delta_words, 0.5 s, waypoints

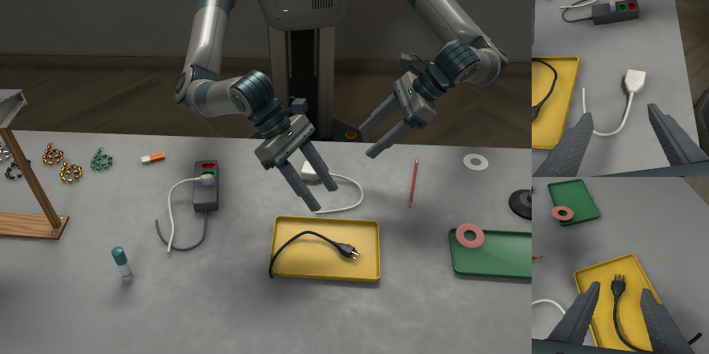R 66 825 737, 51 77 -39, -60 0 -80, 56. L 188 837 915, -64 77 -3, -6 0 100, 75. Camera 979, -5 72 69, 100 6 0

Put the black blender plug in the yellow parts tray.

done
